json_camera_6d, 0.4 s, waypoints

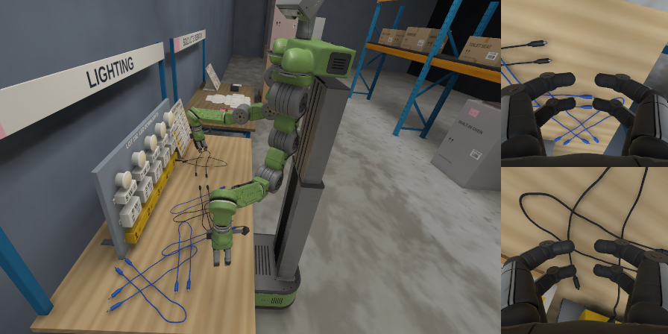R -325 -112 1551, 4 80 60, 49 51 -71, 22, tips 19 -19 131, 18 19 131, -18 19 131, -18 -19 131. L -105 315 826, -10 84 54, 17 55 -82, 22, tips 18 19 130, 18 -19 131, -18 -19 131, -18 19 131. Base. Camera 1636, 10 -84 -54
{"right": {"position": [-0.325, -0.112, 1.551], "rotation": [0.872, -0.323, 0.368, 0.488, 0.510, -0.708], "gripper": 0.022, "thumb": [0.019, -0.019, 0.131], "index": [0.018, 0.019, 0.131], "middle": [-0.018, 0.019, 0.131], "ring": [-0.018, -0.019, 0.131]}, "left": {"position": [-0.105, 0.315, 0.826], "rotation": [0.980, -0.014, 0.199, 0.174, 0.549, -0.817], "gripper": 0.022, "thumb": [0.018, 0.019, 0.130], "index": [0.018, -0.019, 0.131], "middle": [-0.018, -0.019, 0.131], "ring": [-0.018, 0.019, 0.131]}, "base": [0.000, 0.000, 0.000]}

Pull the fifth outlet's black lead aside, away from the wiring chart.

{"right": {"position": [-0.363, -0.100, 1.591], "rotation": [0.783, -0.477, 0.398, 0.611, 0.476, -0.633], "gripper": 0.023, "thumb": [0.019, -0.019, 0.131], "index": [0.018, 0.020, 0.130], "middle": [-0.018, 0.019, 0.131], "ring": [-0.018, -0.019, 0.131]}, "left": {"position": [-0.104, 0.315, 0.826], "rotation": [0.980, -0.014, 0.199, 0.174, 0.549, -0.817], "gripper": 0.022, "thumb": [0.018, 0.019, 0.130], "index": [0.018, -0.020, 0.131], "middle": [-0.018, -0.020, 0.131], "ring": [-0.018, 0.019, 0.131]}, "base": [0.000, 0.000, 0.000]}
